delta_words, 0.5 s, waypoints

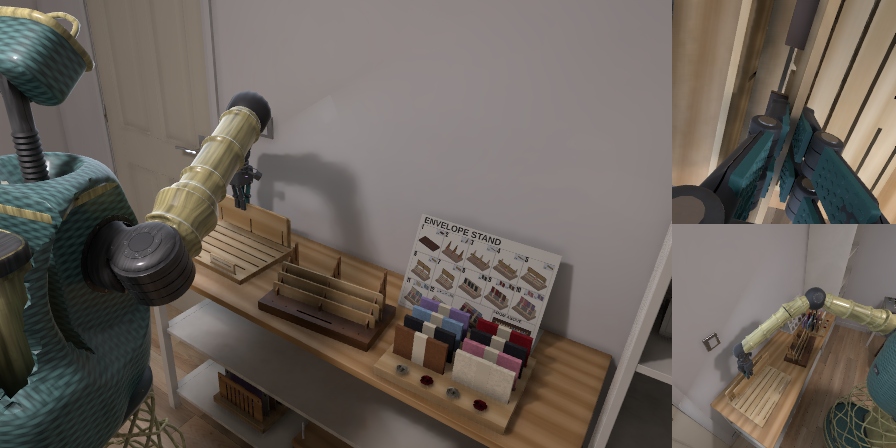R -327 802 1716, 0 100 0, -59 0 -80, 6. Base. Camera 1744, 1 45 89, 100 -3 0

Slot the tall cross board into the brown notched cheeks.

R right 116 up 68 near 141 ccw 2 close 6 B500500500
